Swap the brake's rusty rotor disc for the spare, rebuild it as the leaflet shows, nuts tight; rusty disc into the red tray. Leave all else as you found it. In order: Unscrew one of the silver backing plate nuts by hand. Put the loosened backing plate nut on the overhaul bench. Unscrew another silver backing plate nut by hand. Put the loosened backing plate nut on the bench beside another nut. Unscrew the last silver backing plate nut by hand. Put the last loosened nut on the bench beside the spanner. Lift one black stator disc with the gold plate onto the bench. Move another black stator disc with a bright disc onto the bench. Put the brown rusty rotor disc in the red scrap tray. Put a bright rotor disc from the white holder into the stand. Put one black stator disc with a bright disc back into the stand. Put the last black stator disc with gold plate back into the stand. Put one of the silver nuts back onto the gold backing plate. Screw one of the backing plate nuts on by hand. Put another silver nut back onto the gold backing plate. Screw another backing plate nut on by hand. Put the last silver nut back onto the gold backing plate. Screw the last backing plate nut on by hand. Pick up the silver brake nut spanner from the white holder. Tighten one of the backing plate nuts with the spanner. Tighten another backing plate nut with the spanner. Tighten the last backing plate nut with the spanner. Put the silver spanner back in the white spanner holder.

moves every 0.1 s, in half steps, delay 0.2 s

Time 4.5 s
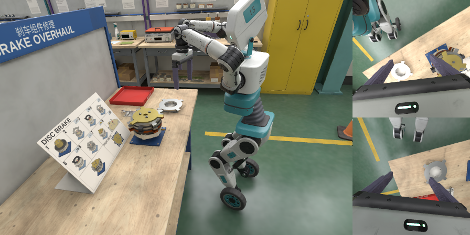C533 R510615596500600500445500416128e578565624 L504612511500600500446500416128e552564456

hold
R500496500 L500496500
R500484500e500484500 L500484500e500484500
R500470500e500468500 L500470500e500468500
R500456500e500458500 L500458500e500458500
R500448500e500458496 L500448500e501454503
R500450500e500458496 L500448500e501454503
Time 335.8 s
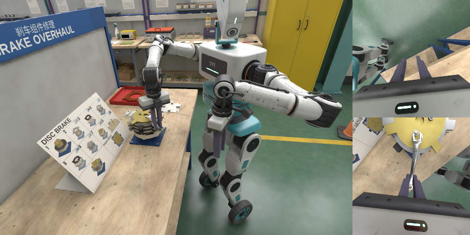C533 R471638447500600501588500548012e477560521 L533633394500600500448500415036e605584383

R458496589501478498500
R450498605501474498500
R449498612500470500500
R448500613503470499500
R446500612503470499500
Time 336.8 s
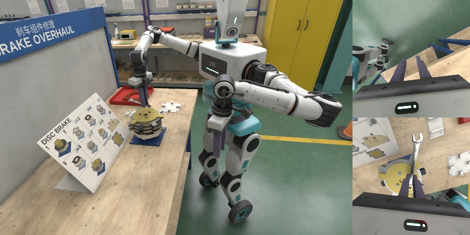C533 R447634499500600500555500583012e463557575 L533632394500600500448500415036e605584383

R447500611503472499500
R448504609501472498500
R450524605502472501500e521528572
R456550595502474501500e519530559
R469580565502482501500
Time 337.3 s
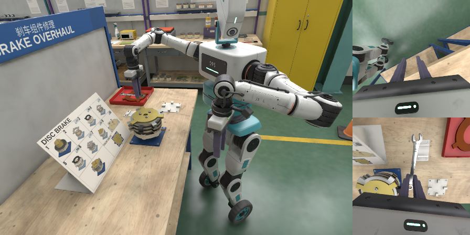C533 R435634527500600500533500594012e466563595 L533633394500600500448500415036e605584383

R481604537502490501500
R491616516
R496614502
R501592498499500502500
R501564498e493516492
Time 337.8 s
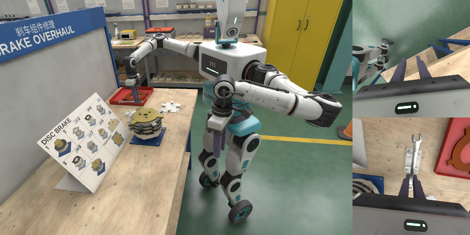C533 R428657543501600501519499598012e468573603 L533632394500600500448500415036e605584383

R500540500e495508493
R500524500e498506496
R500512500e498506496
Re500500500
R500502500
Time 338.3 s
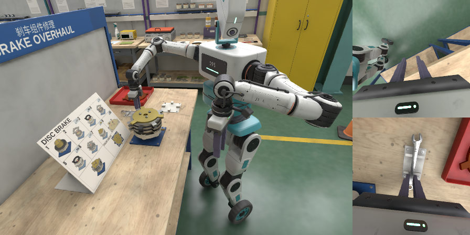C533 R428674542500600501519499598012e466578601 L533633394500600500448500415036e605584383

hold
R500504500499500497510
R500504500499500497507
R500502500
R500502500500500500500
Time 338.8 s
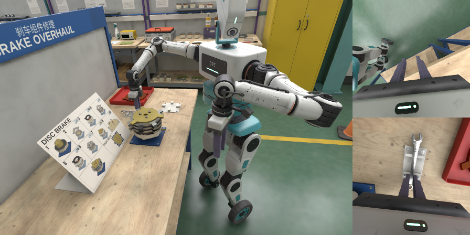C533 R428674542500600500519500598012e465578600 L533632394500600500448500415036e605584383

R500498500
R500484500
R501464498500500500504
R505446499
R513432498500500500521
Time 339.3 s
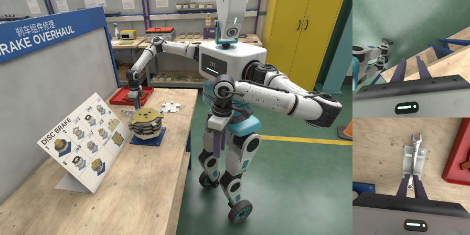C533 R428673542500600500519500598019e466578601 L533633394500600500448500415036e605584383

R526418494
R539408493501500498523
R543410493e518468517
R541420494501500498506
R530442496
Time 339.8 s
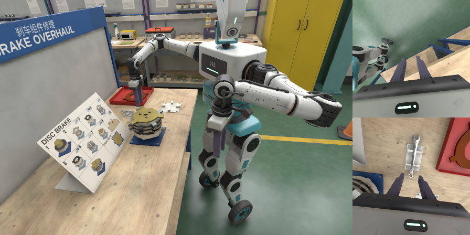C533 R433654541499600500519500598055e469572606 L533632394500600500448500415036e605584383

R518464497
R508482498
R503494499
hold
hold
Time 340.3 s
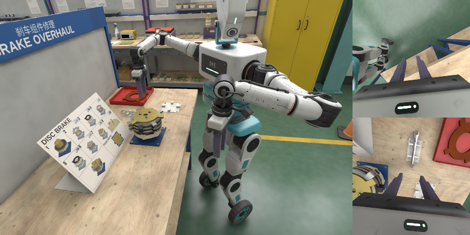C533 R440640540500600501519499598061e472568608 L533632394500600500448500415036e605584383

hold
hold
hold
hold
hold
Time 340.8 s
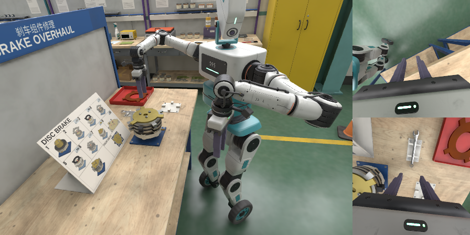C533 R440640540500600501519499598061e472568607 L533632394500600500448500415036e605584383

hold
hold
hold
hold
hold
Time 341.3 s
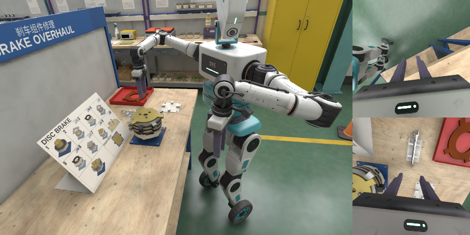C533 R440640540500600501519499598061e472568607 L533632394500600500448500415036e605584383

done
